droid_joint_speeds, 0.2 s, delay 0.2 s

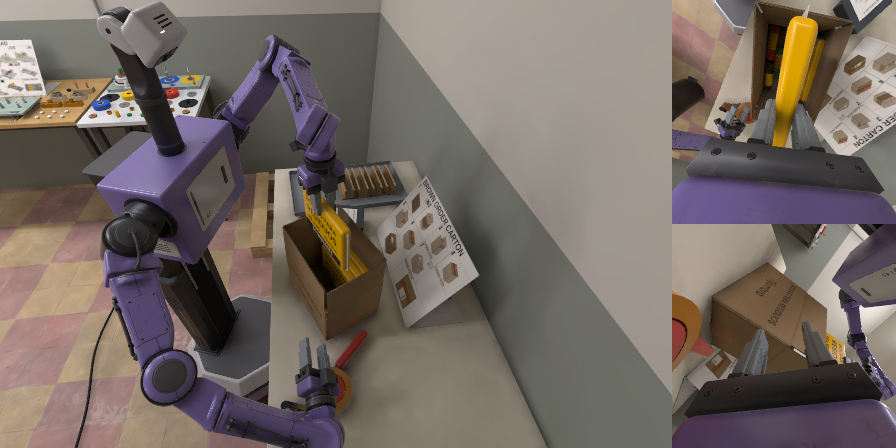R joints 56 49 100 54 24 -129 -27, 470 -260 138, -38 92 -12, -68 -19 71, 49. L joints 142 5 62 83 -7 -100 45, 445 -32 421, 3 2 -100, 73 68 4, 26. Torso joints 810. Base. Camera 599 -591 961, -15 68 -72, 98 22 1

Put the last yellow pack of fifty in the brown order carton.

[-0.01, 0.01, 0.00, 0.00, 0.00, 0.00, -0.01, 0.48, -0.31, -0.02, -0.13, 0.31, -0.56, 0.60, -0.01, 0.77, 0.002, 0.000, 0.000, 0.00]
